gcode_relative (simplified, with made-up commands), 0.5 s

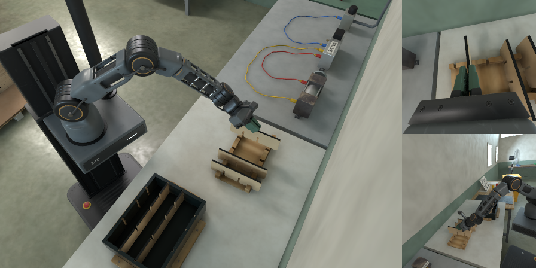R 510 484 989, 78 26 -57, 32 -95 0, 5. Base. Camera 886 -161 1933, -43 40 -81, 68 73 0

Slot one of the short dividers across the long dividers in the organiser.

G91 G1 X-4.2 Y-91.8 Z53.6 A-1.4 B3.5 C-0.4 S0.2
